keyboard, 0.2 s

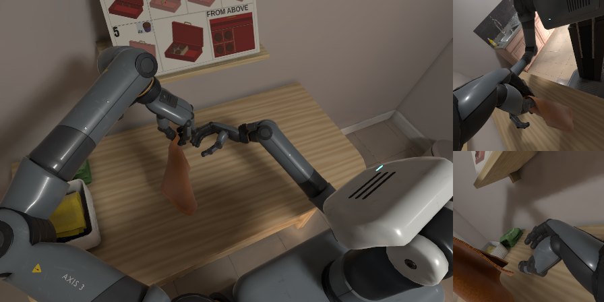R -7 788 575, -72 41 -56, -61 1 79, 39, tips 16 19 124, 26 75 124, 6 75 125, -15 75 121. L -65 596 457, 0 100 0, -100 0 5, 0, tips 18 -43 122, 24 -57 125, 6 -54 124, -13 -50 121. Base. Camera 1757, 8 81 58, 100 -10 0

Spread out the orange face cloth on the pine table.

R> a10 f1 s6
